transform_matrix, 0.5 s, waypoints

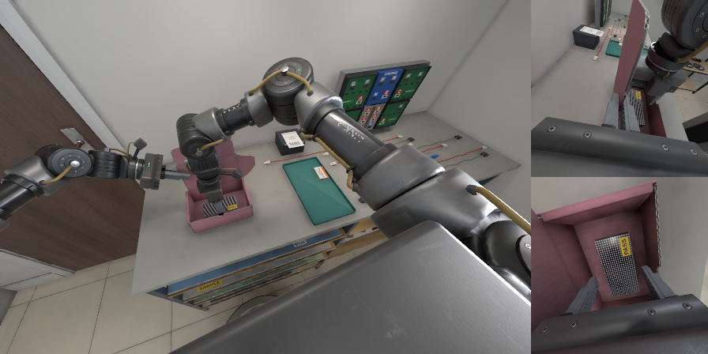R 514 -12 70, 0 0 -100, -100 7 0, 76. L 590 63 160, -11 -88 -47, -99 13 0, 6. Base. Camera 123 -30 606, 60 -25 -76, -39 -92 0
right matrix: -0.073 -0.997 0.004 0.514 -0.997 0.073 0.001 -0.012 -0.002 -0.004 -1.000 0.070; gripper: 0.076
left matrix: -0.058 -0.992 -0.111 0.590 -0.465 0.126 -0.876 0.063 0.883 0.001 -0.469 0.160; gripper: 0.006
base: 0.000 0.000 0.000

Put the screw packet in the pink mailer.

right matrix: -0.072 -0.997 -0.003 0.499 -0.997 0.072 0.004 -0.125 -0.004 0.004 -1.000 0.120
left matrix: -0.062 -0.992 -0.113 0.589 -0.469 0.129 -0.874 0.063 0.881 -0.001 -0.473 0.160; gripper: 0.000
base: 0.000 0.000 -0.001
